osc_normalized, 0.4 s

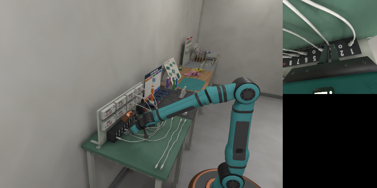R 766 -25 42, 71 -17 -69, 23 97 0, 9. Base. Camera 470 1011 795, 18 -90 -39, -97 -22 5

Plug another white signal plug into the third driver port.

[0.089, -0.017, 0.001, 0.000, 0.000, 0.000, 1.00, 0.000, 0.000, 0.000]
